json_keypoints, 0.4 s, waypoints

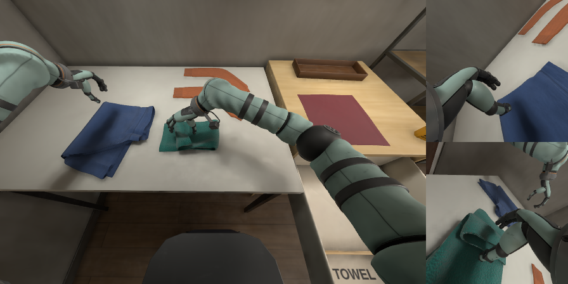R 532 112 811, 0 16 -99, 0 99 16, 69, tips 13 -1 105, 18 80 105, 3 80 106. L 633 407 892, 9 0 -100, -100 1 -9, 44, tips 13 -11 104, 18 -68 105, 3 -68 105. Base. Head 0 42. Camera 214 2 1233, 54 0 -84, 0 -100 0
{"right": {"points": [531.6, 92.9, 929.9, 531.6, 68.2, 804.4, 531.5, 155.6, 818.4], "thumb": [12.8, -1.4, 104.6], "index": [17.6, 79.6, 105.2], "middle": [3.2, 79.9, 105.6]}, "left": {"points": [622.9, 406.8, 1011.8, 601.5, 406.8, 889.5, 665.0, 406.5, 895.0], "thumb": [12.8, -11.5, 104.1], "index": [17.9, -67.8, 105.1], "middle": [3.4, -67.9, 104.8]}, "base": [0.0, 0.0, 0.000], "head": [-0.001, 0.732]}

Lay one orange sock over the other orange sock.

{"right": {"points": [530.8, 89.0, 929.9, 530.7, 66.3, 804.0, 530.6, 153.7, 819.5], "thumb": [12.9, -1.5, 104.5], "index": [17.0, 79.7, 105.5], "middle": [3.2, 80.0, 105.5]}, "left": {"points": [622.6, 406.6, 1012.0, 601.1, 406.8, 889.7, 664.8, 406.4, 895.3], "thumb": [13.0, -11.1, 103.8], "index": [17.5, -68.2, 105.3], "middle": [3.4, -68.0, 104.9]}, "base": [-0.1, 0.0, 0.000]}
